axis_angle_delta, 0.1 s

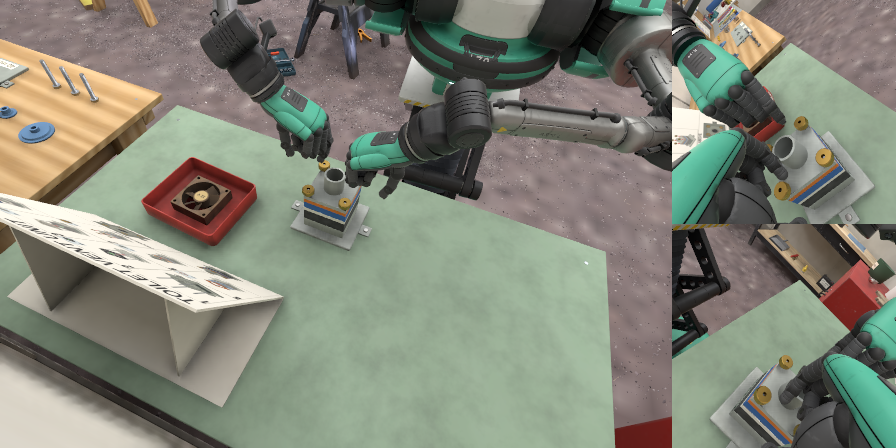R 409 -259 964, 1 1 -100, -9 100 1, 26, tips 15 18 124, 15 75 125, 6 44 73, -10 40 63, -22 40 56. L 447 -131 966, 1 -1 -100, 15 99 -1, 25, tips 16 -19 124, 15 -75 125, 7 -43 73, -10 -40 65, -22 -39 57. Camera 878 -85 1421, -59 -13 -80, -30 95 7

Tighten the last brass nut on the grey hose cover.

right position: 3.1 -0.1 0.0; rotation: -0.07 0.01 -1.00 7.0; gripper: 2.6; thumb: 0.0 0.0 0.0; index: 0.0 -0.1 0.0; middle: 0.0 0.0 0.0; ring: 0.0 0.0 0.2; little: 0.0 0.0 0.2
left position: -3.1 0.1 -0.1; rotation: 0.08 0.06 -1.00 7.5; thumb: 0.0 0.0 0.0; index: 0.0 0.0 0.0; middle: 0.0 0.0 0.1; ring: 0.0 0.0 0.1; little: 0.0 0.0 0.1
